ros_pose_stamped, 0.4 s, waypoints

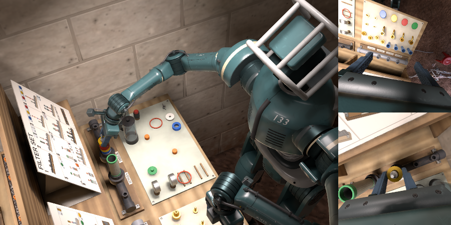R 546 -420 165, 42 -10 -90, -24 -97 -1, 39. L 406 200 413, 0 0 -100, 0 100 0, 110. Base. Camera 721 586 1530, -27 -57 -78, -88 48 -5
right_pose: {position: {x: 0.5460, y: -0.4200, z: 0.1647}, orientation: {x: 0.968, y: -0.120, z: 0.217, w: 0.024}}
right_gripper: {position: 0.0385}
left_pose: {position: {x: 0.4055, y: 0.1995, z: 0.4134}, orientation: {x: 0.000, y: 1.000, z: 0.000, w: 0.000}}
left_gripper: {position: 0.1100}
base: {forward: 0.0000, left: 0.0000, turn_left: 0.000}

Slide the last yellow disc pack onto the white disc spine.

right_pose: {position: {x: 0.5452, y: -0.4204, z: 0.1637}, orientation: {x: 0.968, y: -0.120, z: 0.217, w: 0.024}}
right_gripper: {position: 0.0497}
left_pose: {position: {x: 0.4061, y: 0.1989, z: 0.4133}, orientation: {x: 0.000, y: 1.000, z: 0.000, w: 0.000}}
base: {forward: -0.0001, left: 0.0002, turn_left: 0.000}
